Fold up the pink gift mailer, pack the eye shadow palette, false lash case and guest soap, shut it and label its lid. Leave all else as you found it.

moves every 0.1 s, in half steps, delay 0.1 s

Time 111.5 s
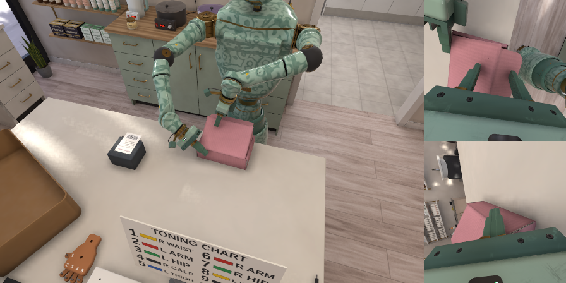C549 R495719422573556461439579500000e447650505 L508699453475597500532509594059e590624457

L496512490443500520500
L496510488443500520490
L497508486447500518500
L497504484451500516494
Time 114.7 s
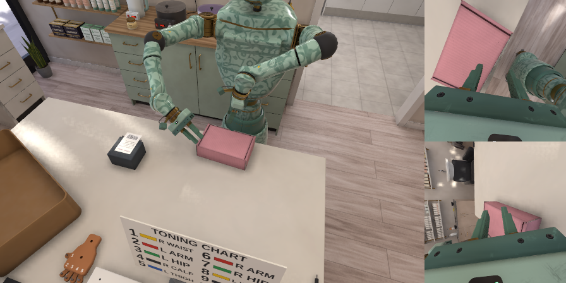C549 R489697422570553452435575487026e439635512 L522696454474597498503503600046e600612459

R509486480428506543500 L585488485502436500495e562464514
R498488494438510554500 L587490485502434500500e574488505
R490488504450512560500 L587490483502436500494e578500503
R483488517460510567500 L587488483500436500500e580510503
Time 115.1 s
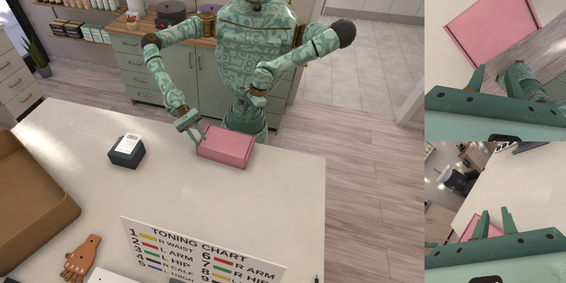C549 R490695419550543425414534462026e433641518 L540694451477596487456502590035e613604462

R475490531469510573500e514418495 L587490485500436498495e572510507
R466492545481508579500e518416497 L585490485502436500500e574516509
R460494557491506586500e516426503 L587490483502436500495e578522511
R460496567501500586500e512438510 L587490483500436500500e574522515
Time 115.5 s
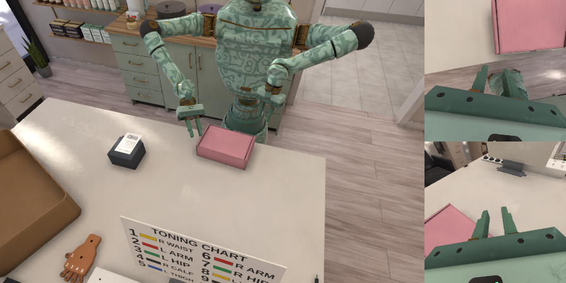C549 R484693426521546414410475465026e435626519 L559691448484597479420500560025e630606464

R459494573509496586500e505450516 L581490487500440498500e561518516
R459492579513492585500e501458522 L548494492500464498500
R461488581517488583500e495470526 L516496497
R461486581521486583500e487482530 L502498500500498498500
